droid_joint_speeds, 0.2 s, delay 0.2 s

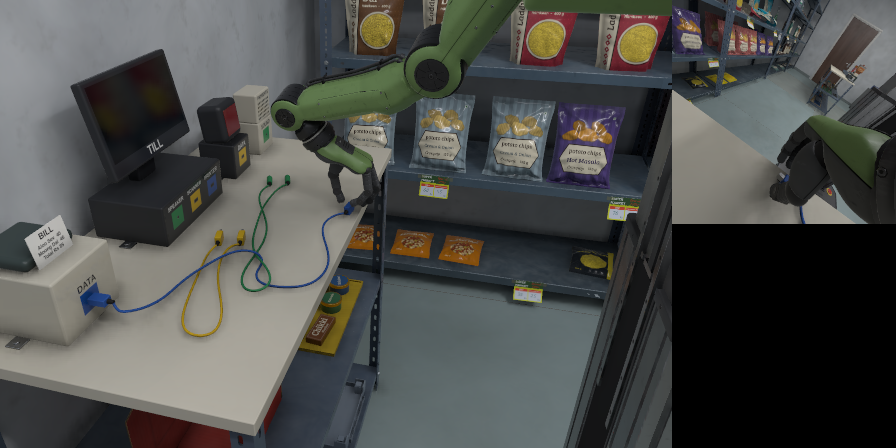R joints 23 15 48 -110 166, 378 -356 25, -2 -9 -100, -100 -9 3, 30, tips 14 20 124, 21 65 125, 4 65 125, -12 48 116. Torso joints 869. Base. Camera 160 647 539, 22 -84 -49, -97 -25 0

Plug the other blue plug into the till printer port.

[0.12, 0.00, -0.15, 0.04, -0.01, 0.69, 0.000, 0.000, 0.000, 0.000, 0.000, 0.000, 0.000, 0.000, 0.000, 0.000, 0.000, 0.000, 0.000, 0.000, 0.000, 0.00]
